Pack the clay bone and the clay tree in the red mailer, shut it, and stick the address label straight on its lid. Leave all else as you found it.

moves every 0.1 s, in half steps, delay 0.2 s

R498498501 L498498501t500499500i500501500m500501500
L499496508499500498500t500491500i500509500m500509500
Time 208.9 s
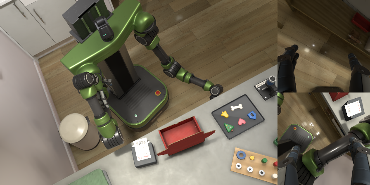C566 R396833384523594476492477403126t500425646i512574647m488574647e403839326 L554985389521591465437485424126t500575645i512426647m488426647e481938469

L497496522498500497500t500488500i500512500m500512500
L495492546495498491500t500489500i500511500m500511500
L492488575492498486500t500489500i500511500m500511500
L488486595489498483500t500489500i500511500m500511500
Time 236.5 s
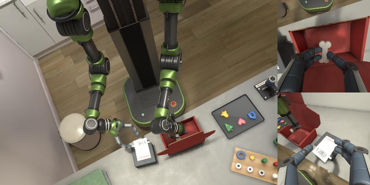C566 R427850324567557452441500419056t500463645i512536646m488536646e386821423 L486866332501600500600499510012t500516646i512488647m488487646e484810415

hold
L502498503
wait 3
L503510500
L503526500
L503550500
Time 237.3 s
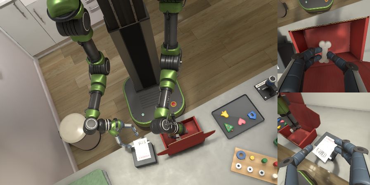C566 R427850324567557452441500419056t500463645i512536646m488536646e386821423 L486866332500600500600500510012t500516646i512488647m488487646e484810415

L501572502500502500500
L501584502
L500584503
L500570503
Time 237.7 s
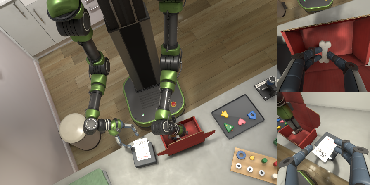C566 R427850324567557452441500419056t500463645i512536646m488536646e386821423 L487875332501600501600499509012t500516646i512488647m488487646e484810414

L500552503
L501532502
L501518502
hold
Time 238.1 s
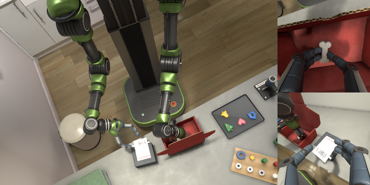C566 R427850324567557452441500419056t500463645i512536646m488536646e386821423 L487887331501600501600499509012t500516646i512488647m488487646e484808412

hold
hold
Lt500496499i500504499m500502500
Lt500499500i500501500m500501500
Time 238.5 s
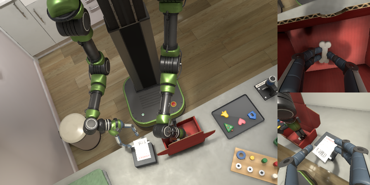C566 R427850324567557452441500419056t500463645i512536646m488536646e386821423 L487889331501600500600499509012t500516646i512488647m488487646e483808411

Lt500501500i500499500m500499500
Lt500502500i500498500m500498500
Lt500503500i500497500m500496500
Lt500504500i500496500m500495500
Lt500511500i500485500m500487500
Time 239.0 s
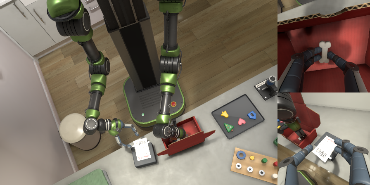C566 R427850324567557452441500419056t500463645i512536646m488536646e386821423 L487889331501600500600499509016t500518646i512486647m488485647e483808412

Lt500521499i500479500m500481500
Lt500526498i500478500m500480500
Lt500514499i500483499
Lt500504500i500487499
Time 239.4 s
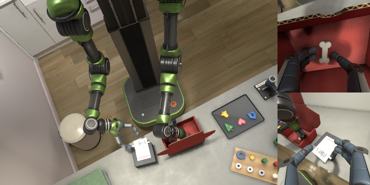C566 R427850324567557452441500419056t500463645i512536646m488536646e386821423 L487889331501600500600499509053t500538645i512468647m488467647e484808411

Lt500498501i500495500
L501496502i500501500
L501488502
L500476503
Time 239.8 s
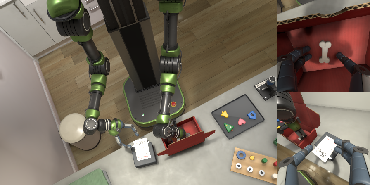C566 R427850324567557452441500419056t500463645i512536646m488536646e386821423 L487889331501600500600499509066t500542646i512457647m488461647e484808411

L501452504
L502430503
L515412506498504501500
L533410513498508501500
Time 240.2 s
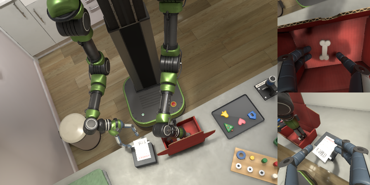C566 R427850324567557452441500419056t500463645i512536646m488536646e386821423 L487882331501600500600499509064t500541646i512459646m488460647e484809414

L561424524498518501500
L587444534498524504500
L607464541498532504500
L620478544497536502500
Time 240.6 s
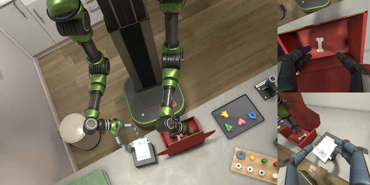C566 R427850324567557452441500419056t500463645i512536646m488536646e386821423 L495869334499600499600501500064t500541646i512459646m488460647e488813421

L625488545496538501500
L629496542496540501500
L628506535496544501500
L629516527497548500500
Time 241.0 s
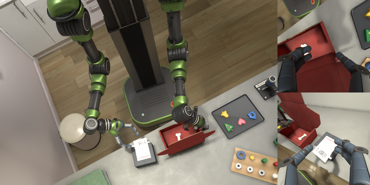C566 R427850324567557452441500419056t500463645i512536646m488536646e386821423 L516866341497600498598503478064t500541646i512459646m488460647e494818433

L627526518499552498500
L626536509501554494500
L624544503501554494500
L616548499501552492500
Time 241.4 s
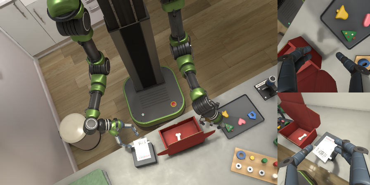C566 R427850324567557452441500419056t500463645i512536646m488536646e386821423 L537870345496600499587503451064t500541646i512459646m488460647e499819437

L597550498500544493500
L573548500500534493500
L546540500499522496500
L521528501
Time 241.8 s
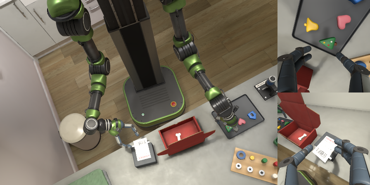C566 R427850324567557452441500419056t500463645i512536646m488536646e386821423 L555879345499600500570501429064t500541646i512459646m488460647e505818434

L507516502
L501506502
hold
hold
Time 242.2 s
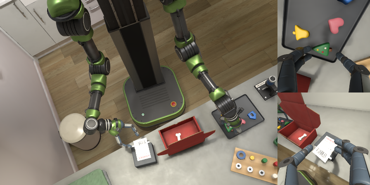C566 R427850324567557452441500419056t500463645i512536646m488536646e386821423 L558883345500600500567500426064t500541646i512459646m488460647e506817434

hold
L500500503
L501504502
L502510503
L502516503500498500500
L502520503
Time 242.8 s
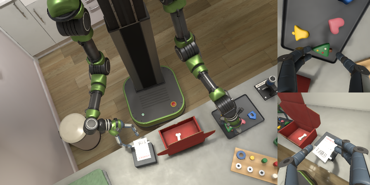C566 R427850324567557452441500419056t500463645i512536646m488536646e386821423 L558884345500600500567500426064t500541646i512459646m488460647e506817434

L501524502
L500520503
L500516503
hold
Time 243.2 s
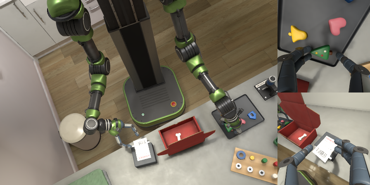C566 R427850324567557452441500419056t500463645i512536646m488536646e386821423 L559887345500600500568500426064t500541646i512459646m488460647e506817433

hold
L498500501
hold
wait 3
L498500501m500499500
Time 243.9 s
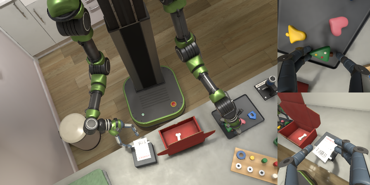C566 R427850324567557452441500419056t500463645i512536646m488536646e386821423 L558889345500600500568500426064t500541646i512460646m488460646e506817433

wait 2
Lt500492500i500508500m500508500
Lt500488500i500512500m500512500
Lt500488500i500512500m500512500
Lt500488500i500512500m500512500
Lt500498499i500501500m500501500
Lt500495498i500502499m500502499
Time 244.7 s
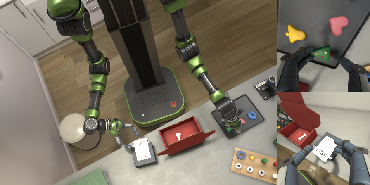C566 R427850324567557452441500419056t500463645i512536646m488536646e386821423 L558888345500600500568500426046t500533646i512469647m488469647e506817433

Lt500492497i500504498m500505498
Lt500490498i500506499
Lm500507499
L500500503
L500502503
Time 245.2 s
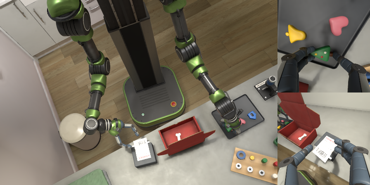C566 R427850324567557452441500419056t500463645i512536646m488536646e386821423 L558889345500600500568500426044t500531645i512469646m488470646e506817433

Lt500491498
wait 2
L500498503
L500492503
L497482502
L490468503
L474454505497498500500
L453444508497494500500
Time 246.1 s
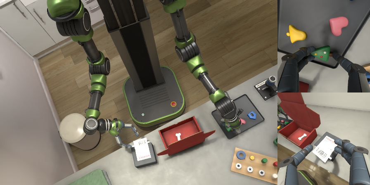C566 R427850324567557452441500419056t500463645i512536646m488536646e386821423 L558887345500600500568500426044t500531645i512469647m488470647e506817434

L427440513497492502500
L407438516497490502500
L394440516497488502500
L387442514497488502500
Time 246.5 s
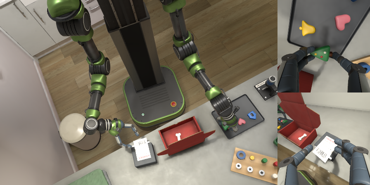C566 R427850324567557452441500419056t500463645i512536646m488536646e386821423 L550878346500600498570499429044t500531645i512469647m488470647e501819440

L385448508497490502500
L383456499498492501500
L381470486500492500500
L381480470503494500500
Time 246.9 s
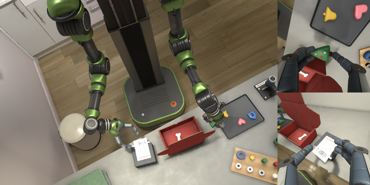C566 R427850324567557452441500419056t500463645i512536646m488536646e386821423 L530869348499600496575498433044t500531645i512469647m488470647e495821445

L388490460504496499500
L399498454504498499500
L421502460504500499500
L446502469504500499500
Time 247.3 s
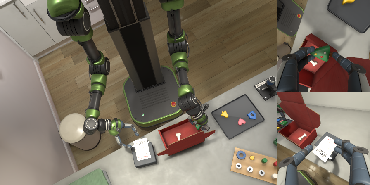C566 R427850324567557452441500419056t500463645i512536646m488536646e386821422 L511866342500600498577499436044t500531645i512469647m488470647e493820440

L471500482
hold
hold
L500498503
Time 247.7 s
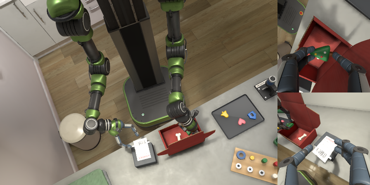C566 R427850324567557452441500419056t500463645i512536646m488536646e386821423 L502866337501600500577499436044t500531645i512469647m488470647e491818434

hold
hold
L500510503
L501526502
L501552502
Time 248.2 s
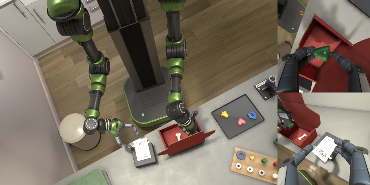C566 R427850324567557452441500419056t500463645i512536646m488536646e386821423 L501866337501600500577499436044t500531645i512469647m488470647e491818435

L501572502
L500584503
L500584503
L500570503
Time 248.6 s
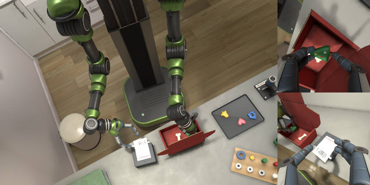C566 R427850324567557452441500419056t500463645i512536646m488536646e386821423 L501877337500600500577500436044t500531645i512469647m488470647e491818435

L500552503
L500532503
L501518502
hold
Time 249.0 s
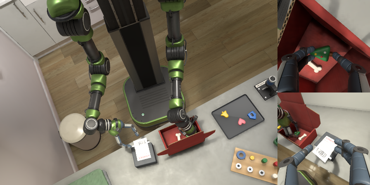C566 R427850324567557452441500419056t500463645i512536646m488536646e386821423 L501888337501600500577500436044t500531645i512469647m488470647e491818434

L501502502
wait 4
L502500503
hold
hold
hold
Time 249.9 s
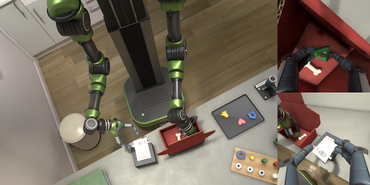C566 R427850324567557452441500419056t500463645i512536646m488536646e386821423 L502889337500600500577500436044t500531645i512469647m488470647e491818434

Rt500504500i500496500m500496500 Lm500506499
Rt500505500i500495500m500495500 Lt500495499i500504499m500504499
Ri500495500m500495500 Lt500502500i500499500m500498500
Rt500501500i500499500m500499500 Lt500506500i500495500m500495500
Rt500506499i500496499m500496499 Lt500507500i500495500m500494500
Rt500503500i500498500m500498500 Li500494500m500494500
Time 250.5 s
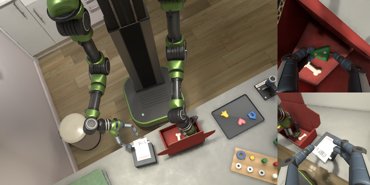C566 R427850324567557452441500419047t500467645i512531647m488531647e386821423 L502889337500600500577500436047t500532645i512468647m488468646e491818434

Rt500505499i500496499m500496499 Lm500495500
Rt500499501i500500501m500500501 Li500496500
Rt500499501 Lt500500501
hold
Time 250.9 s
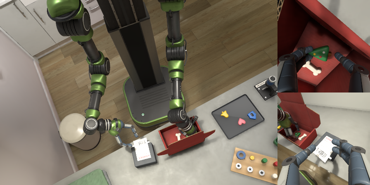C566 R427850324567557452441500419041t500471645i512529646m488529646e386821423 L502889337500600500577500436059t500538645i512463646m488462646e491818434

hold
L500494503m500500501
L500486503i500500501
L498466501
L500444500i500502500m500502500
L501420502498496504500
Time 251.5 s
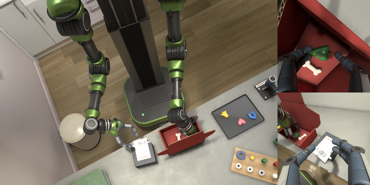C566 R427850324567557452441500419043t500470646i512530647m488530647e386821423 L502888337501600500577500436059t500538646i512461647m488462647e491818434

L504408505499490508500
L508412507498474517500
L513428507497460525500
L517446509496444534500
